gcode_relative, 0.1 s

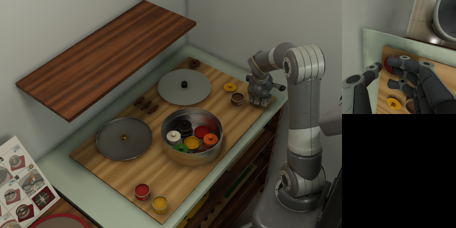R 355 -430 33, 0 -32 -95, 0 95 -32, 31, tips 0 -58 178, 30 -17 152, 0 -4 167, -30 -17 152. Base. Camera 4 872 1321, 37 -58 -73, -86 -50 -4

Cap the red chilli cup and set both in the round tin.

G91 G1 X-0.1 Y-0.1 Z-0.7
